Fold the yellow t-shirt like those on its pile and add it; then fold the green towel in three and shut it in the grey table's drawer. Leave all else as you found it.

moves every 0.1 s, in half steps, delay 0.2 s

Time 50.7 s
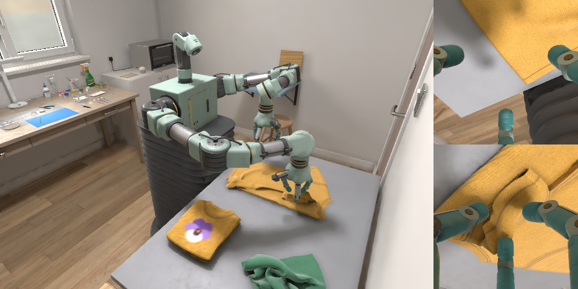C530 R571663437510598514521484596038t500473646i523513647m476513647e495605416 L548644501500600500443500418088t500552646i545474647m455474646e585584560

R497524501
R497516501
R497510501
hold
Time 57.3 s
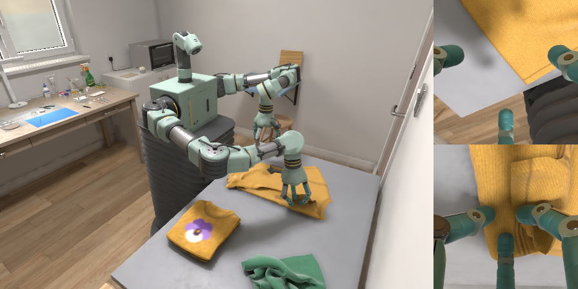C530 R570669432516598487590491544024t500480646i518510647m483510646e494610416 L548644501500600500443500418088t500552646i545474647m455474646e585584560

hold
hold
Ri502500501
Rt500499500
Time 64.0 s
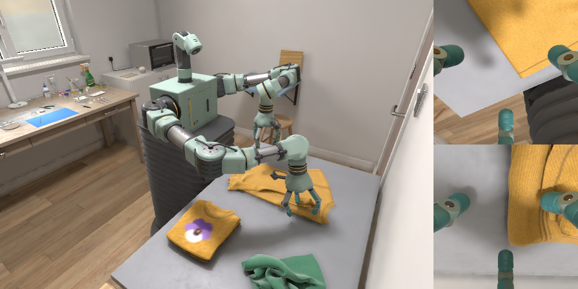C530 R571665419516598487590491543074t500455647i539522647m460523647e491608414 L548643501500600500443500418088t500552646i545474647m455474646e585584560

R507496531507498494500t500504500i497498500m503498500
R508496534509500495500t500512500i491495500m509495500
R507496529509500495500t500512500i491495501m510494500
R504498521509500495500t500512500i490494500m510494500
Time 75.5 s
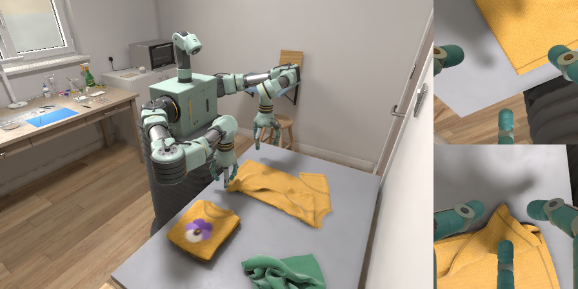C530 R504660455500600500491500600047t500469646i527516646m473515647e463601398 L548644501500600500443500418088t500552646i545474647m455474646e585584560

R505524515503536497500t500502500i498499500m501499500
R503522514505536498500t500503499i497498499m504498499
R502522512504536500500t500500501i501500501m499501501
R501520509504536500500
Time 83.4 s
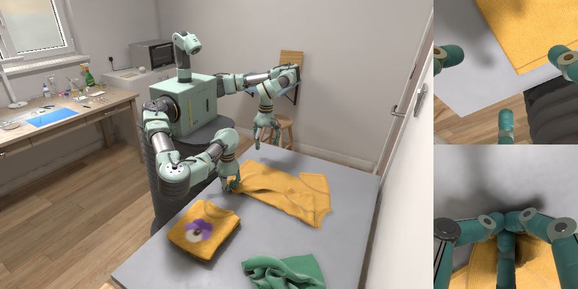C530 R508674459503600504534495594000t500492643i507501642m493505642e465616400 L548643501500600500443500418088t500552646i545474647m455474646e585584560

R502482512491500507500e539476510
R502476512491500507500m523486482e542468513
R502474512491498507500e540466513
R502474512491500507500i477490483e538474514
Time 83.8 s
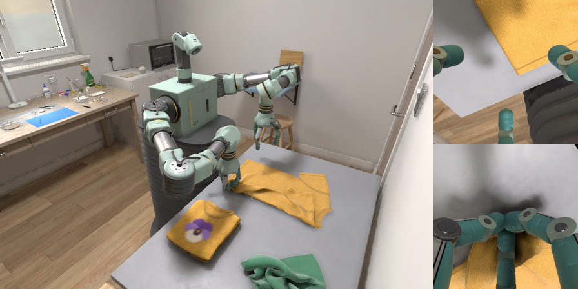C530 R508672460501600501534499594000t500492644i507501642m493505643e468614401 L548644501500600500443500418088t500552646i545474647m455474646e585584560

R502474512491500507500
R502476512491500507500
R501482509
R500490506495500502500
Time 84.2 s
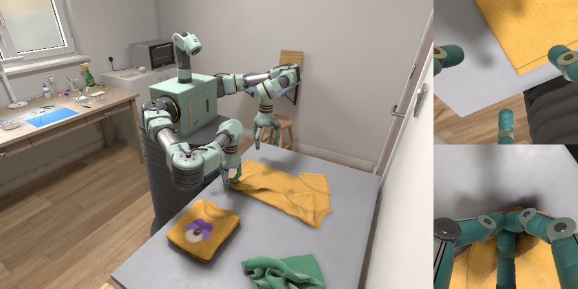C530 R508668461497600495534506594000t500492644i507501642m493505643e475609403 L548643501500600500443500418088t500552646i545474647m455474646e585584560

Rt500518488
R497498501
hold
hold
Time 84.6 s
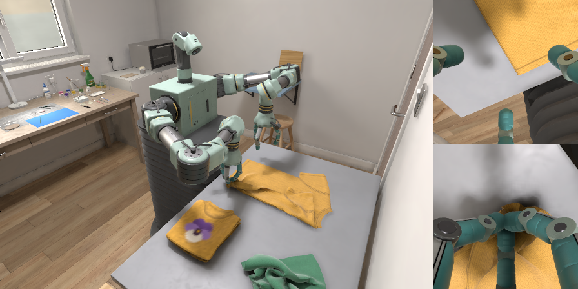C530 R508666462495600492533509594000t500492644i507501642m493505643e479607405 L548644501500600500443500418088t500552646i545474647m455474646e585584560

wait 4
R500492504497500501500 L525502491500498500500t500499500i499501500m502501500
R501488507496500505500 L554508479500496500500t500494500i493504500m508504500
R504486512493500506500 L577512472500492500500t500497500i497501500m503502500
R505488515493500506500 L582514469500492500500t500494500i493504500m507504500
R505490515491500505500 L580514471498492499500t500486498i484509497m516509497
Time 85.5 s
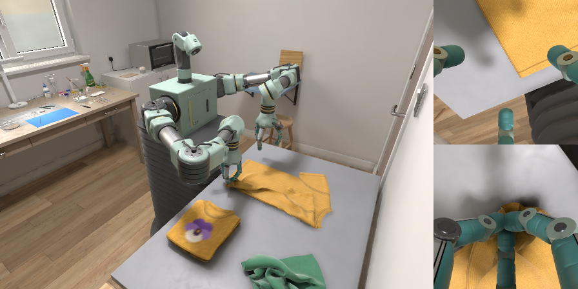C530 R508666462494599491533510594000t500492644i507501642m493505643e480606406 L552644499500600500444500417084t500551647i544475647m457475646e585584561

R502490516491500505500 L580512471498494499500t500495500i496502500m503502500
R502494516488500508500 L578512470498494499500t500496500i496502500m503502500
R502496516485500509500 L580512469500494500500i503498501m497498501
R506500518482500512500 L580514469501492498500
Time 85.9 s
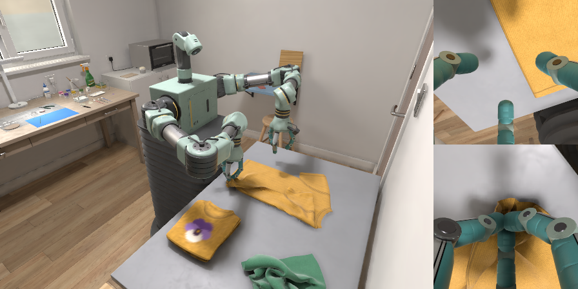C530 R509664464491599487533515593000t500492644i507501642m493505643e485604409 L566647494500600500448500415059t500539646i532482646m469482645e585585562

R505500519482500512500 L580512469501492498500t500498500i499501500m501500500
R504502521482500512500 L580512471499492497500t500497499i495503499m504503499
R504504521482500512500 L578512470498494499500t500498500i498502500m502501500
R504506521482500512500 L578512470498494499500t500496499i495503499m505503499
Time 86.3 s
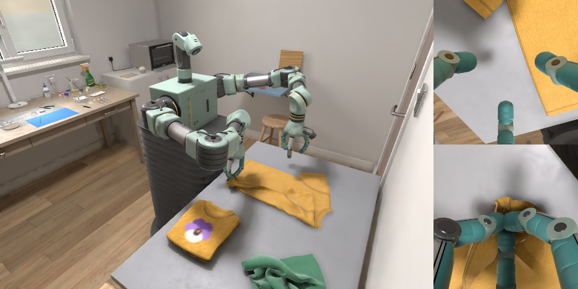C530 R510664467485596478532526591000t500492644i507501642m493505643e494601415 L580649489499600500452500413062t500539646i534480646m466480646e585587559

R506508522482500512500 L580512471499494497500t500489498i487507496m513507497
R505508524484500513500i477490483 L580512469499492497500t500497501i498501501m503501501
R505510524484500513500 L580512469499492497500t500498502i499500502m501501502
R504514526482500512500 L578512470500492500500t500502502i502499502m498499502
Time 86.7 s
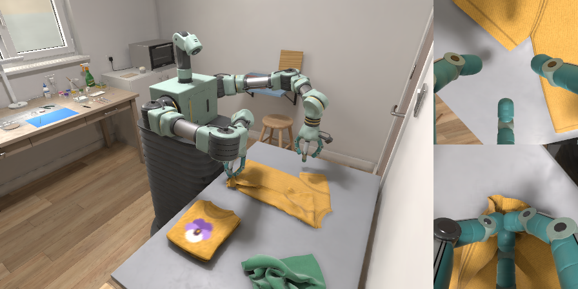C530 R511665470478592468529538588000t500492644i507501642m493505643e503600424 L594652483499600500455500411048t500533645i527484645m473484645e584588553

R505516524483500510500 L573512472501494498500t500494499i493504498m507504498
R504510517 L550506480t500498500i500501500m501500500
R501504509 L524502489499498497500i501499500m499499500
Li503498501
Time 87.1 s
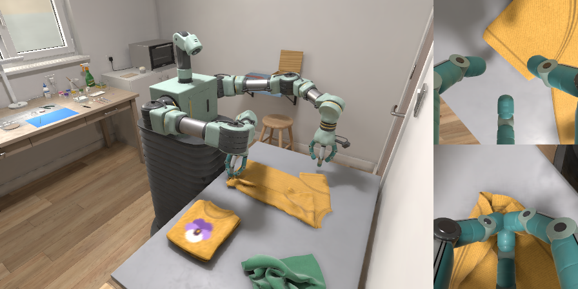C530 R512668474471586458526549583000t500492644i507501642m493505643e510600434 L608655478499600500459500409043t500531647i525486646m475486646e582591543

R497498501500500500500
hold
hold
R499502502
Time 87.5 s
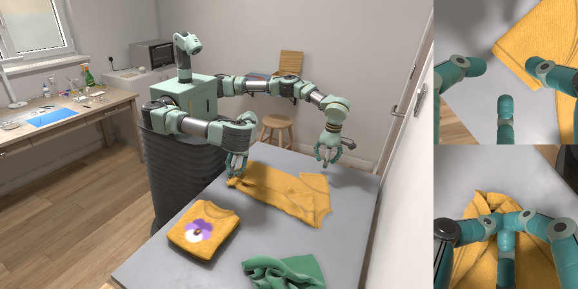C530 R512668475470585456526551582000t500492644i507501642m493505643e512601436 L612655477500600500460500408043t500530647i525485646m474485646e581591540

R500504504
R501504507
R501502509i478490484
R502500510t500509494i487495491m514491490
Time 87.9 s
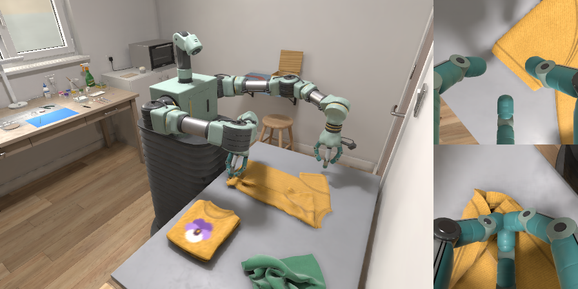C530 R513669476470585456525551582000t500492644i507501642m493505643e512601436 L612655477500600500460500408043t500530647i526485646m474485646e581592540

R502500510t500491500i505506501m495502500
R504498510t500479502i519514504m481510503
R502496510t500477503i522516505m479512503
R502494510t500485503i517511504m483510503
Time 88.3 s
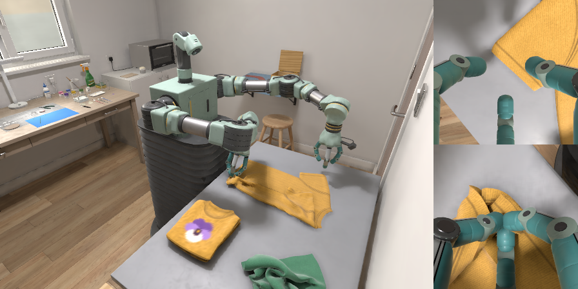C530 R513670477470585456525551582002t500490643i508501642m492505643e513601438 L612655477500600500460500408043t500530647i526485646m474485646e581592540

Rt500497501i505504501m495503501
R498492504509500495500t500499500i502502500m498502500
R496490500515500489500t500498500i502501500m498501500
R493486497524500484500i502501500
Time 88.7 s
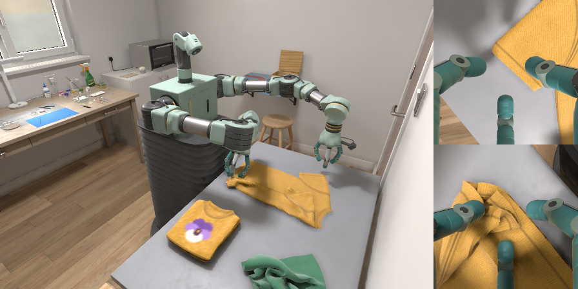C530 R514669479470585456525551582047t500469647i527516647m473516646e514601439 L612655477500600500460500408043t500530647i526485646m474485646e581591540

R491482496526500480500t500498500i502501500
R489478495527500481500
R486474496525500482500t500499500m499501500
R484470496525500482500t500499500
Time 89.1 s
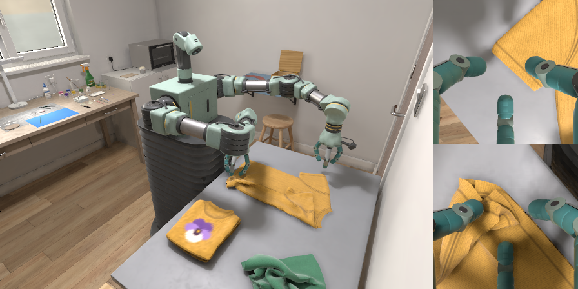C530 R514668479477591466529539587050t500467647i529517646m471516646e509602432 L612655477500600500460500408043t500530647i526485646m474485646e581592540

R484468496525500482500t500498500i501501500m498501500
R483466493527500483500
R480464490527500483500i502501500
R479460489525500482500t500499500
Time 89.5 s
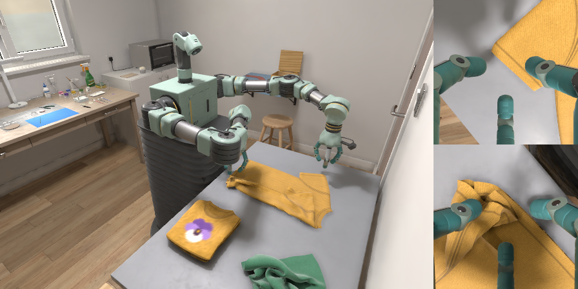C530 R512663478487597481532522592053t500465647i530517646m470517646e502604423 L612655477500600500460500408043t500530647i526485646m474485646e581592540

R479460489523500481500i501500500
R483470493516500487500
hold
hold
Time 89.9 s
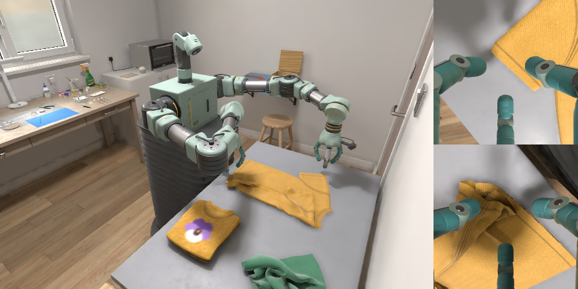C530 R509657477498600496533505594056t500464647i531518647m469518646e491605413 L612655476500600500460500408043t500530647i526485646m474485646e581592540

L498498504
hold
R502498505500498500500t500501500i499499500m501500500 L497498503500498500500
R520498524500490500500i499500500m500500501 L496498505500484500500
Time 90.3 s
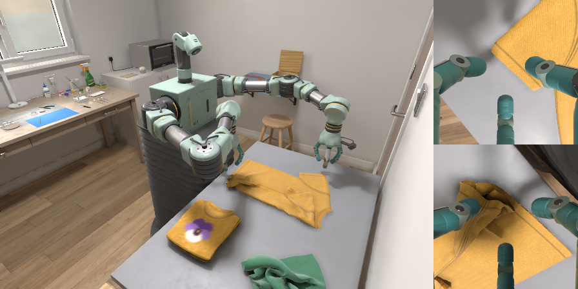C530 R508655477500600500533500594056t500464647i531518647m469518646e488606411 L612655476500600500460500408043t500530647i526485646m474485646e581592540

R543500546500480500500m501500500 L492500508500468500500
R561502562500474500500t500501500i499500500 L491502511500456500500
R565504566500472500500m501499500 L490504513500454500500
R562504563500472500500t500504499i495497499m506497499 L490504513500454500500
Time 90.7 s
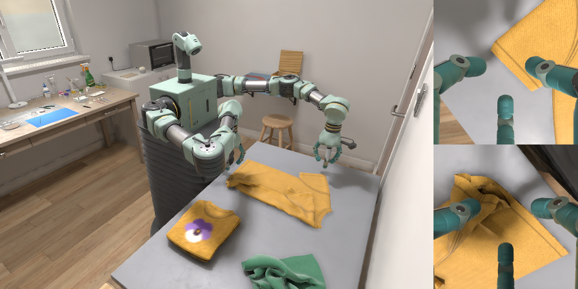C530 R511655480500600500529500596055t500465647i531518647m469518647e492605414 L611655477500600500467500406043t500530647i526485646m474485646e581592541

R560506560500470500500t500501500i499499500m501499500 L489504511500452500500
R555506556501470498500t500503499i496497499m504498499 L489504511500452500500
R551508554501470498500t500499500i500500501m499500500 L490506509500452500500
R548508551501472498500t500500501 L492508510500454500500
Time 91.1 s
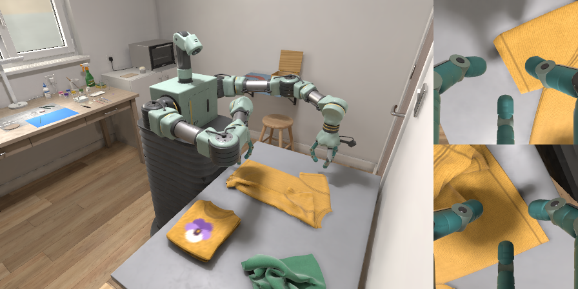C530 R521656489500600500515500599049t500467646i528517646m472516646e503604424 L611656479500600500490500400043t500530647i526485646m474485646e582593544

R545510547500470500500t500499501m499500501 L492510510500452500500
R540510543500470500500t500503499i495497498m504498499 L492510508500452500500
R536512539501470498500t500501500i498499500m501500500 L492510508500452500500e503526503
R533510535501472498500t500501500i501500500 L493510506500454500500e502524501
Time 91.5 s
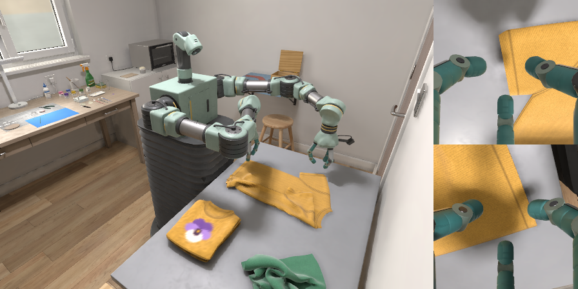C530 R532658500500600500495500600049t500467647i528516647m472516646e510603434 L609658480500600500522500403043t500530647i526485646m474485646e583594546

R528512531501472498500t500499501i501500501 L491512505500454500500
R524512525501472498500t500501500i501500500 L494512504500452500500
R519512521501470498500t500501500i499500500 L494512504500452500500
R515512517500470500500t500504499i495497498m504497499 L495512502500452500500
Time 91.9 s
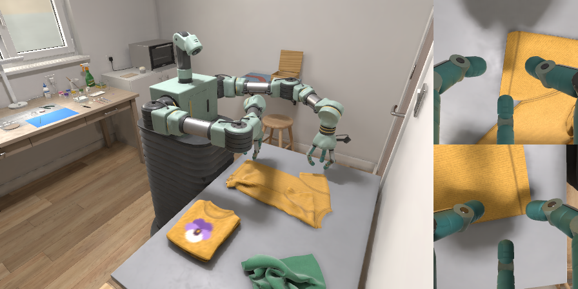C530 R537660505500600500480500598046t500468646i526515647m474515646e514602440 L609660481500600500546500411043t500530647i526485646m474485646e584597548

R510512513500472500500t500501500i499500500m499500500 L495512502500456500500
R505514509500480500500m500500501 L496514500500468500500
R501516507i502501501m499501501 L497516501
R500520504 L496520498
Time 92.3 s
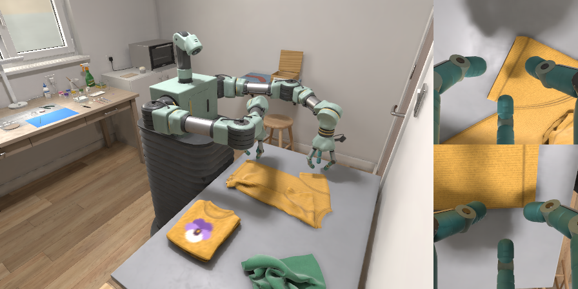C530 R541663509500600500461500592041t500471646i524514646m475514646e516602444 L608663482500600500571500430043t500530647i526485646m474485646e584600549

R500522504 L496522498
R501524503 L496524500
R498524504 L497522501
R499522502 L497520501
